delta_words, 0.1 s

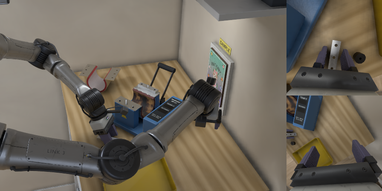R 199 768 1003, 8 88 47, 98 0 -17, 94. L -111 984 1171, 38 92 -11, -28 0 -96, 40. Camera 1003, 1 56 83, 100 -2 0

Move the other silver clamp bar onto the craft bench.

R right 0 L up 9 tipaway 0
